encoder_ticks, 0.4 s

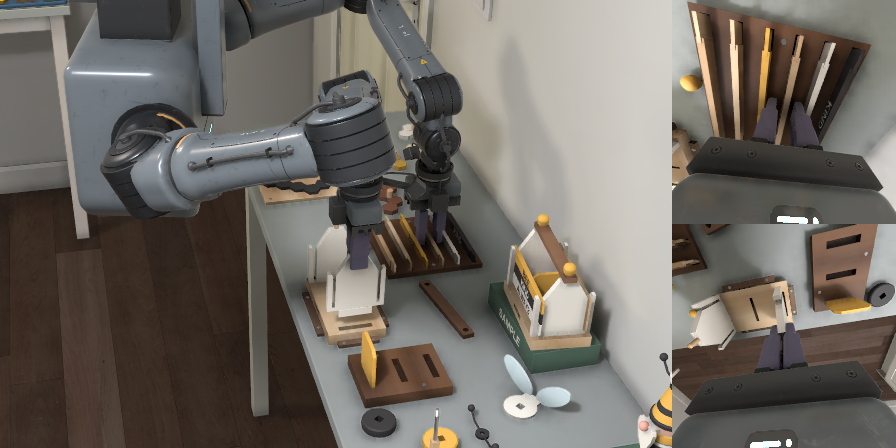R joints 117 29 -107 132 -72 15 -4, 339 -107 157, 0 0 -100, 26 -97 0, 8. L joints 103 30 -123 102 -62 6 85, 477 173 26, 0 0 -100, 97 25 0, 22. Torso joints 524. Base. Camera 309 -1598 1165, 0 85 -53, 100 2 2
3378,2383,828,3549,1234,2220,2007,8,3222,2385,650,3205,1340,2120,3015,22,524,0,0,2048

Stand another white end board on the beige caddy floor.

3376,2381,826,3546,1234,2216,2008,0,3222,2386,650,3207,1340,2119,3015,22,524,0,0,2048
